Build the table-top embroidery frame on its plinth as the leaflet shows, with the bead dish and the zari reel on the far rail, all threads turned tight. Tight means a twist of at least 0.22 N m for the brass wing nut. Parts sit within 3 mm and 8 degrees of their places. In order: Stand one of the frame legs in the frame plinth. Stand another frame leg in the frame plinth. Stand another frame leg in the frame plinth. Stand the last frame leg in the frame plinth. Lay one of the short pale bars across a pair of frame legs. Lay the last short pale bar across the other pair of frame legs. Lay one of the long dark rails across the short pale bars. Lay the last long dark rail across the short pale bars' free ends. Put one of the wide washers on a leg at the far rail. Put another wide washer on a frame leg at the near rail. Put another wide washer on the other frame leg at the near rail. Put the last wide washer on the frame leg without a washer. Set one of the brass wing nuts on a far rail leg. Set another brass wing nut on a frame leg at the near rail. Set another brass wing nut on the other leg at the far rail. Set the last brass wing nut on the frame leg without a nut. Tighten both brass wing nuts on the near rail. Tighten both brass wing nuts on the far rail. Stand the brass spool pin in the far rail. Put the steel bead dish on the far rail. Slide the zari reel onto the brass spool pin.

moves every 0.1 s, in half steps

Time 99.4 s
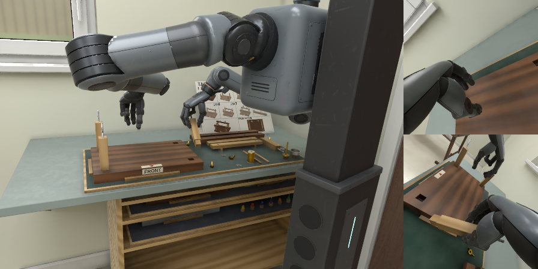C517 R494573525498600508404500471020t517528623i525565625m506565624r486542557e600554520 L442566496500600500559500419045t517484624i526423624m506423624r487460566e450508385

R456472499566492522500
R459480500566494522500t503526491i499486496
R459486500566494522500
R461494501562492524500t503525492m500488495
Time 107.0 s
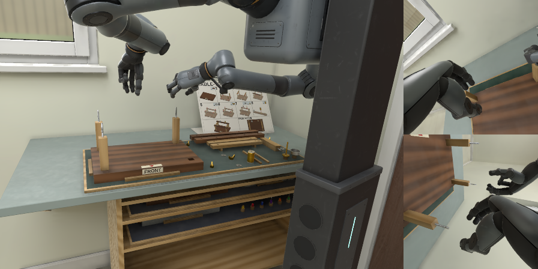C517 R481542522466557575409501458044t517516623i526577625m506577625r487540566e605526516 L442536496500600500559500419045t517484624i526423624m506423624r487460566e450479385

R555486516479450485500
R562492517478446483500
R561496516480446483500e558350612 L500500500
R558500514481452482500
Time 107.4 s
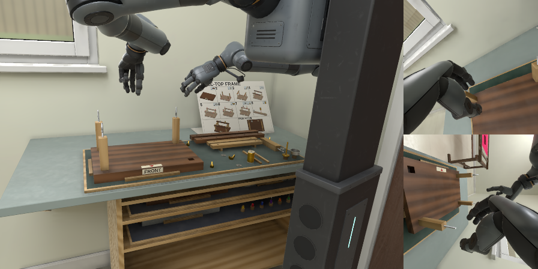C517 R493540525448572546434501425044t517516623i526577625m506577625r487540566e620504538 L442536496500600500559500419045t517484624i526423624m506423624r487460566e450479385

R553502517485458480500
R548504517487460479500
R551504518489460479500e500416526
R557506517490456476500e501466508
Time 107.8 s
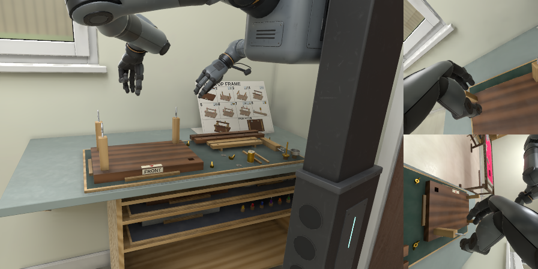C517 R503541527448581527455501410044t517516623i526577625m506577625r487540566e622478549 L442536496500600500559500419045t517484624i526423624m506423624r487460566e450479385

R562508513489448474500e493494503
R567508515490442472500e481496506
R570512516493438468500e469496509
R572514517497438467500e461494510
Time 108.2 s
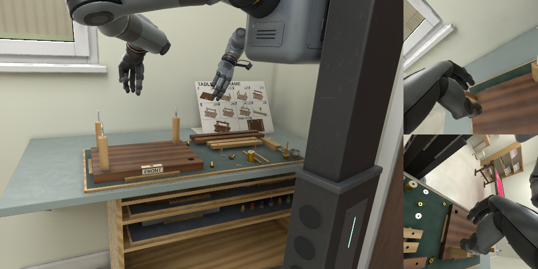C517 R519544530461592501498501400044t517516623i526577625m506577625r487540566e620477550 L442536496500600500559500419045t517484624i526423624m506423624r487460566e450479385

R572518515501438467500
R573520515508438466500
R576524516511438469500
R576526516514438470500e466486508
